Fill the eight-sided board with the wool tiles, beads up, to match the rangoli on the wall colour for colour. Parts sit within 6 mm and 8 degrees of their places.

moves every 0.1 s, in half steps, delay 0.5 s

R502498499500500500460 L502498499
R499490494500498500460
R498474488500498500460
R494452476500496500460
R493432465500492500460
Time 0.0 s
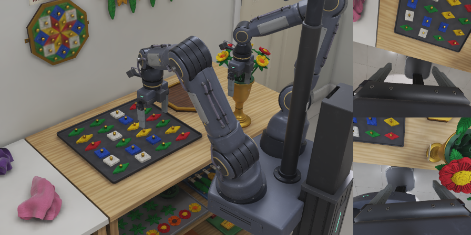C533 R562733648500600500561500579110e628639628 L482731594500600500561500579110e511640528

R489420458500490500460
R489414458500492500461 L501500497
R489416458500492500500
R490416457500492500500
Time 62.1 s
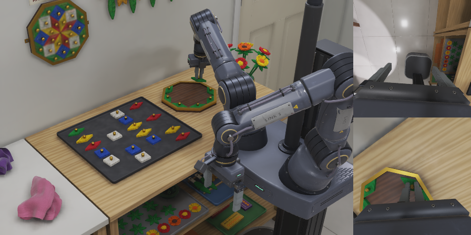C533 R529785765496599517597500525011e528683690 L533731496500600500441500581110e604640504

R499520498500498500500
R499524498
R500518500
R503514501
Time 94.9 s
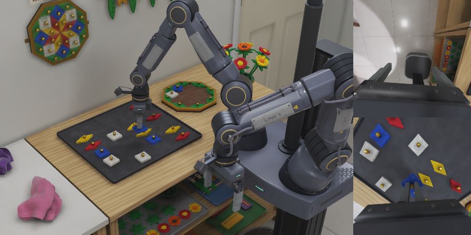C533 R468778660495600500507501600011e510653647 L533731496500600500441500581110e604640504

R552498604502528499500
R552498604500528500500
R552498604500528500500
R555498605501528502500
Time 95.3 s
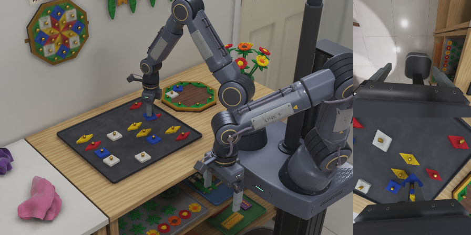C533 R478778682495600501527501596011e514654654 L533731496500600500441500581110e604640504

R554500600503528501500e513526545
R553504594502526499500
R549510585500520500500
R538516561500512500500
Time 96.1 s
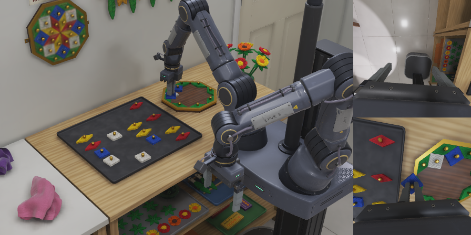C533 R498779721496600503560500580011e518663671 L533731496500600500441500581110e604640504

hold
hold
hold
R502512499
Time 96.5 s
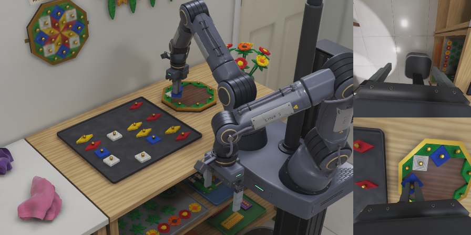C533 R502784728496600503563500578011e518667675 L533731496500600500441500581110e604640504

R501524497
R501528497
R502520499501502502500
R499514498
R498508496
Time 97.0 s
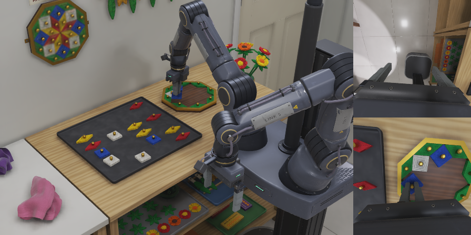C533 R502785728496600504563500578011e518668675 L533731496500600500441500581110e604640504

R498506496
R501506497
R502504499
hold
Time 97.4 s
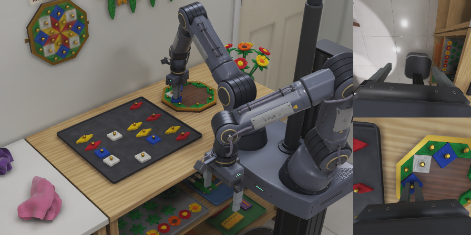C533 R502790727496600504564500577011e517671677 L533731496500600500441500581110e604640504

hold
hold
hold
R499500498
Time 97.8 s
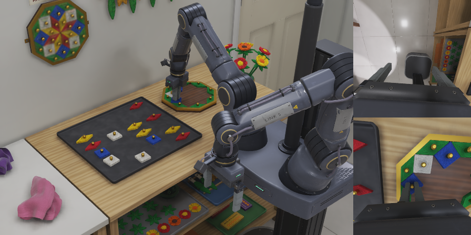C533 R502792727496600504564500577011e517672678 L533731496500600500441500581110e604640504

hold
hold
R502498499
hold
hold
hold
R502498499500500500520
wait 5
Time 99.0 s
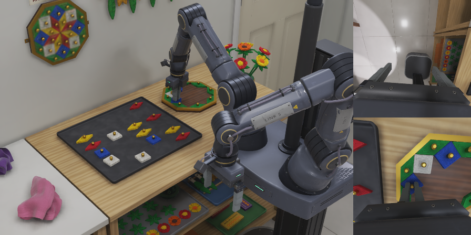C533 R502792727496600504564500577011e517672678 L533731496500600500441500581110e604640504

R501490497
R497468495
R489450479498498501500
R471448447
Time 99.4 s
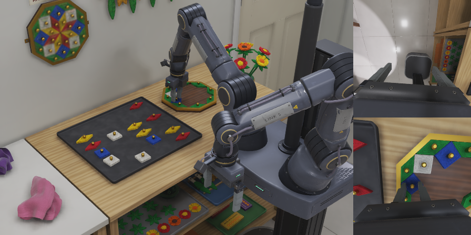C533 R502792727496600504563500577031e517672678 L533731496500600500441500581110e604640504

R458460418500496500500
R447474402500494500500
R445486395500492500500
R444496394500492500500
R445498395500492500500
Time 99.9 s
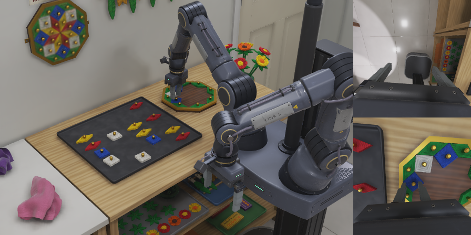C533 R500785724496600503563500578031e517666672 L533731496500600500441500581110e604640504

R444498396500492500500
R444498396500492500500
R443498395500492500500
R444498396500492500500
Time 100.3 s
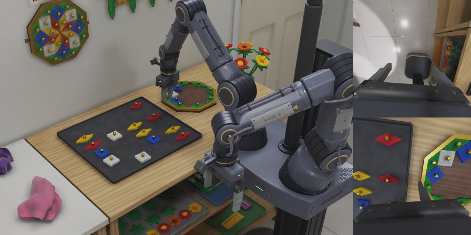C533 R487781702496600503559500581031e514658661 L533731496500600500441500581110e604640504

R445498395498492501500
R445498395498492501500
R445498395500492500500
R444498396500490500500
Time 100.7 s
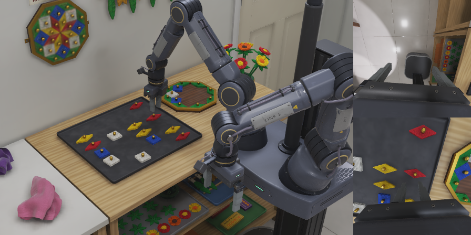C533 R476781683496600503555500584031e509656651 L533731496500600500441500581110e604640504

R444498396500492500500
R446500397498492501500
R443500395498492501500
R445504398500492500500
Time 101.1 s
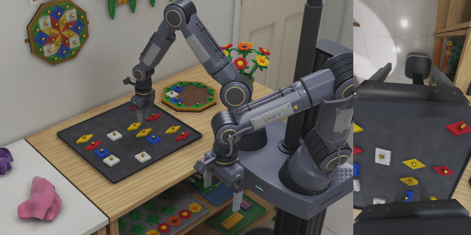C533 R462781659495600503549500587031e503656641 L533731496500600500441500581110e604640504

R446512400501492502500
R453524409501492502500
R465540431498494501500
R479548457498496501500
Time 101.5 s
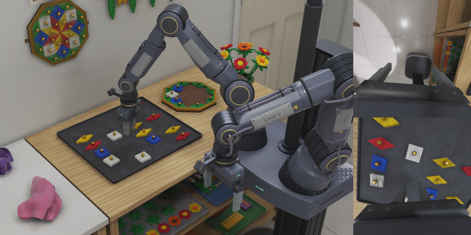C533 R450781638495600502544500590031e497658630 L533731496500600500441500581110e604640504

R490544482
R498530496
R501514502
hold
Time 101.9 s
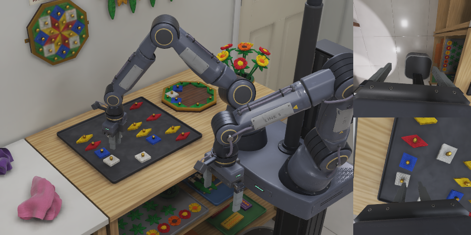C533 R440785621495600503540499592031e490665618 L533731496500600500441500581110e604640504

hold
hold
hold
hold
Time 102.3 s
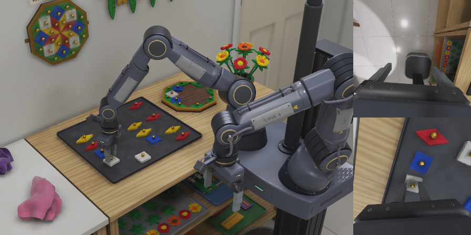C533 R438793617495600502539500592031e486670617 L533731496500600500441500581110e604640504

R503496501
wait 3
R503498501500500500477
hold
hold
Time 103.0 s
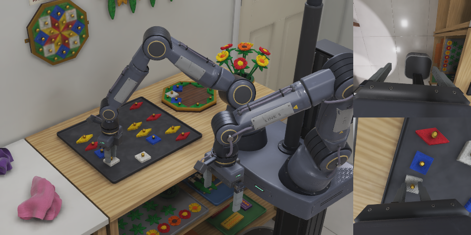C533 R438793617495600502539500592031e486670617 L533731496500600500441500581110e604640504

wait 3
R503490501
R504468503500500500496
R511444512
R529434537
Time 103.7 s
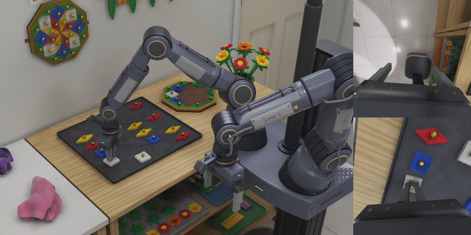C533 R438793617495600502539500592011e486670617 L533731496500600500441500581110e604640504

R549438565
R562460585500502500500
R568478591
R570490596501504497500
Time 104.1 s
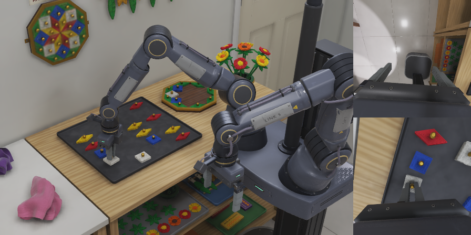C533 R438789618495600502539500592011e489666618 L533731496500600500441500581110e604640504

R570496596
R570498596500502500500
R572498595500502500500
R572498595500504500500
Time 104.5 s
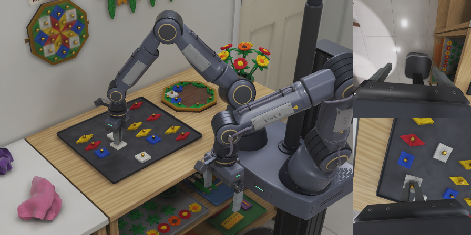C533 R450778633494600502539501592011e499656628 L533731496500600500441500581110e604640504

R570498596
R570498596
R569498594502502499500
R571498593
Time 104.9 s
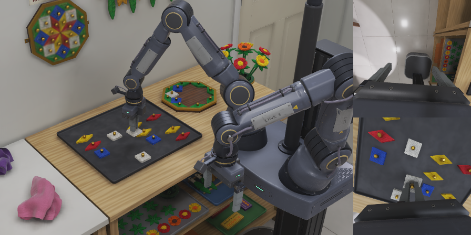C533 R463778651495600502541500591011e506652639 L533731496500600500441500581110e604640504

R572498595500504500500
R570498596
R571498598500502500500
R572498595502502499500
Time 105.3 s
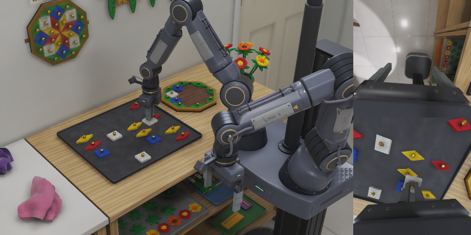C533 R479778673495600502542500591011e513651648 L533731496500600500441500581110e604640504

R572498595
R570500596500502500500
R569504594500502500500
R564508584
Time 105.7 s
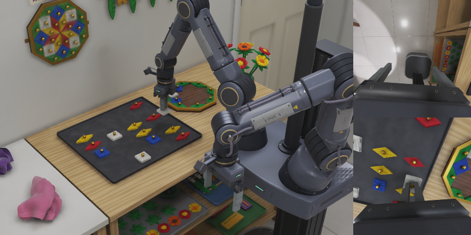C533 R494778692495600502544500590011e518652657 L533731496500600500441500581110e604640504

R551514565501502502500
R534524541
R517528518
R505522504502500499500
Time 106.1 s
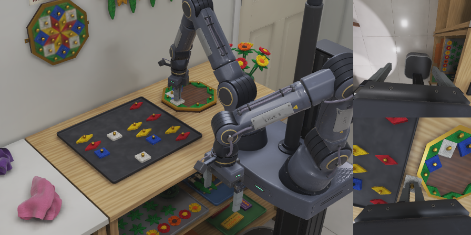C533 R506778709496600502546500589011e522656666 L533731496500600500441500581110e604640504

R500512500
hold
hold
hold
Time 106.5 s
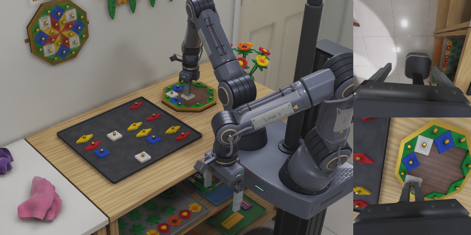C533 R516782721495600502546500589011e524662673 L533731496500600500441500581110e604640504

R504512498498500501500
R504524495
R505528497
R504520498
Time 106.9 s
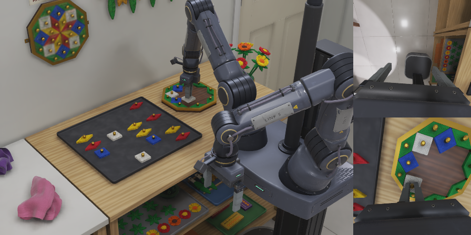C533 R515785721496600503546499589011e523663674 L533731496500600500441500581110e604640504

R503514496
R502508495
R502506495
R501506497
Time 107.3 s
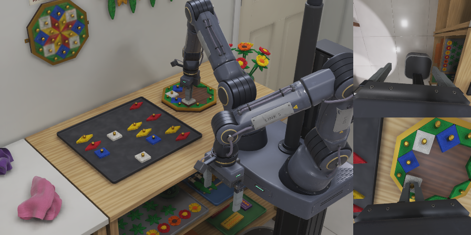C533 R516789721495600502546500589011e523665676 L533731496500600500441500581110e604640504

hold
hold
hold
R502500499500500500520
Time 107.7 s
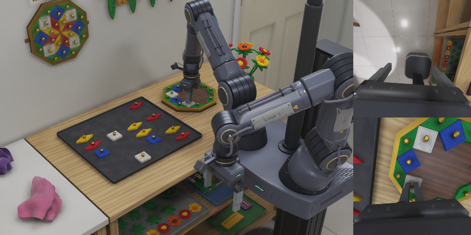C533 R516791720495600502546500589011e523667677 L533731496500600500441500581110e604640504

hold
hold
hold
hold
hold
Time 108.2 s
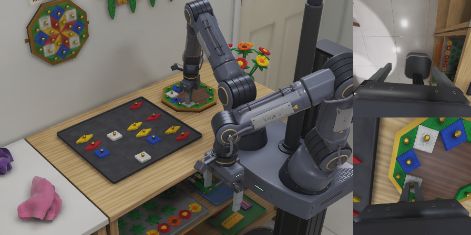C533 R516792720495600502546500589011e523667677 L533731496500600500441500581110e604640504

R501484497
R499462494
R487448473500498500500
R470448441499494498500
R455460413498490496500
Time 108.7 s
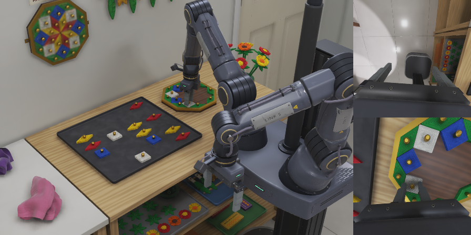C533 R516792720496600502546500589031e523667677 L533731496500600500441500581110e604640504

R448478401498486496500
R446490393498482496500
R446494393497482495500
R447496394497482495500
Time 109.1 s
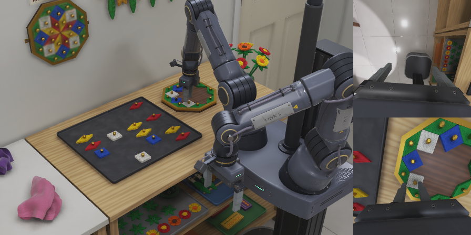C533 R511783712496600502544500590031e522660670 L533731496500600500441500581110e604640504

R445498395497482495500
R447500394498482496500
R448500396498482496500
R448504396498482496500
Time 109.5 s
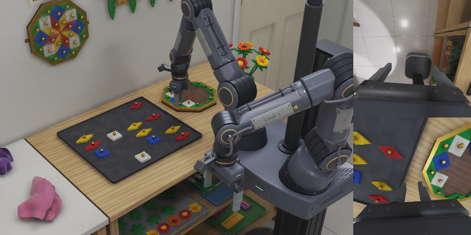C533 R501781693499600501534500594031e519653659 L533731496500600500441500581110e604640504

R449514398499482494500
R455528413499484494500
R467544436498486496500
R482548462
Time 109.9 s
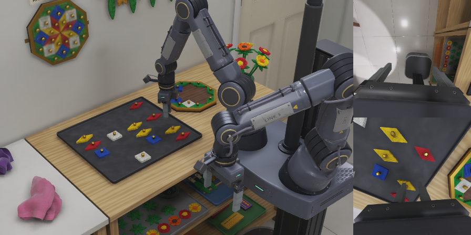C533 R489781672502600499522500598031e514651650 L533731496500600500441500581110e604640504

R493542483500496500500
R500526496
R503512501
hold
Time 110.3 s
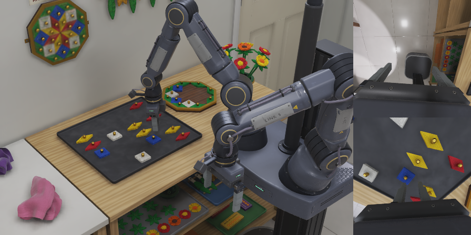C533 R480786654506600499510500599031e504655643 L533731496500600500441500581110e604640504

hold
hold
R502498499498500501477
hold
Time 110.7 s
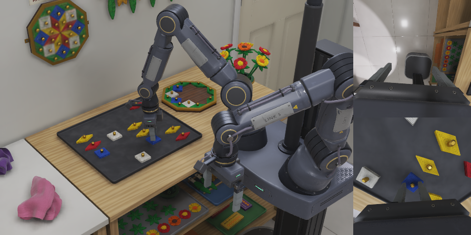C533 R479793652507600499508500600031e499660643 L533731496500600500441500581110e604640504

hold
hold
hold
hold
R503484501
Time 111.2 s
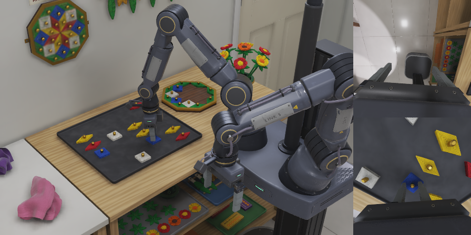C533 R478793652506600499508501600023e499660644 L533731496500600500441500581110e604640504

R504462503500500500496
R511442519500504500500
R522434549500510500500
R533442578500518500500
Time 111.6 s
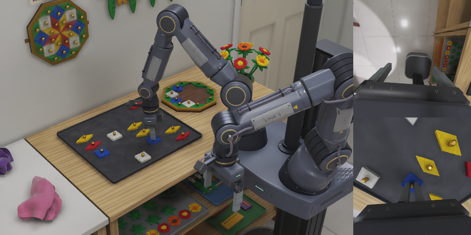C533 R478793652506600499508501600011e499660644 L533731496500600500441500581110e604640504

R543462595500524500500
R550484600502528499500
R556494604502532499500
R560498602500532500500
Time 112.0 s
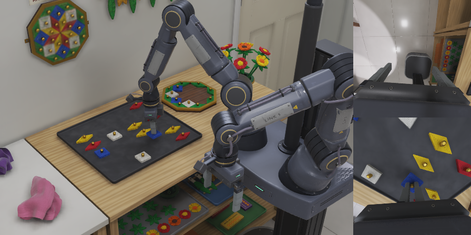C533 R480783656506600498512501599011e507653644 L533731496500600500441500581110e604640504

R563498600500532500500
R567500598500532500500
R568500593501530502500
R573500592501530502500
